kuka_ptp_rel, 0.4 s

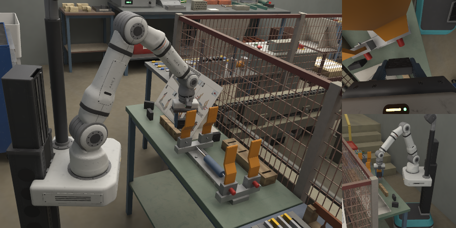R joints -32 19 116 1 45 116, 445 241 940, 0 1 -100, -100 -9 -1, 56. Torso joints 461. Base. Camera 236 -1028 1657, 10 88 -46, 99 -7 9

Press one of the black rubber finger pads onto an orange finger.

PTP_REL {A1 3.73, A2 -1.88, A3 -14.25, A4 -0.03, A5 16.43, A6 -16.83}
GRIP(45.6)
